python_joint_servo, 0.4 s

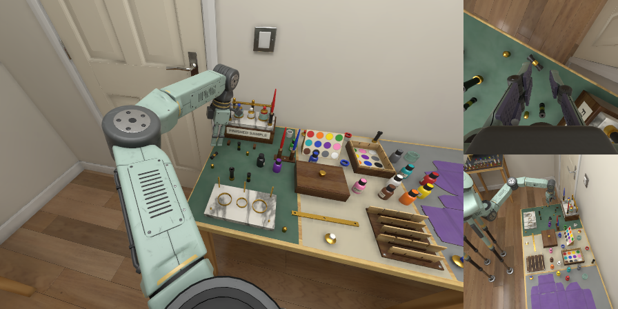R joints -30 107 98 71 79 96 43, 836 -12 84, -3 19 -98, 99 15 0, 28. Torso joints 571. Base. Camera 239 -9 547, 73 -8 -68, -11 -99 0
arm.servo_j([-0.528, 1.864, 1.718, 1.242, 1.374, 1.672, 0.742])
arm.gripper.move(0.028)
torso.move(0.571)
base.move(0.000, 0.000, 0.000)

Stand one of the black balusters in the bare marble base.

arm.servo_j([-0.480, 1.856, 1.756, 1.156, 1.338, 1.724, 0.472])
